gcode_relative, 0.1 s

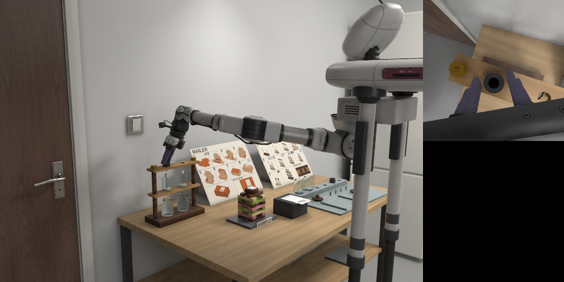R 905 332 1052, 35 20 -91, 49 -87 0, 43. Base. Camera -399 1370 1419, 69 -70 -17, -71 -70 -1

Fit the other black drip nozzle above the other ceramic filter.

G91 G1 X-0.1 Y-1.5 Z10.4
